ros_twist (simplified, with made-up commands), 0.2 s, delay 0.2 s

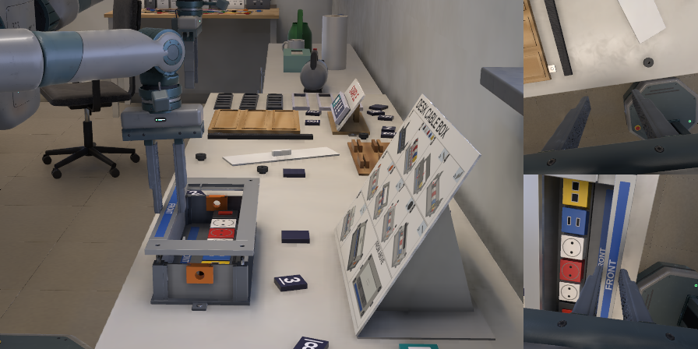R 487 -418 99, 5 0 -100, -100 0 -5, 28. L 444 336 179, 0 0 -100, 0 -100 0, 70. Base. Camera 670 -1714 533, -2 96 -28, 100 2 0

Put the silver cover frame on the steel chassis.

right_twist: {linear: {x: -0.002, y: 0.003, z: -0.002}, angular: {x: 0.02, y: -0.04, z: 0.01}}
right_gripper: {position: 0.001}
left_twist: {linear: {x: 0.000, y: 0.000, z: 0.000}, angular: {x: 0.00, y: 0.00, z: 0.00}}
left_gripper: {position: 0.070}
cmd_vel: {linear: {x: 0.000, y: 0.000}, angular: {z: 0.00}}
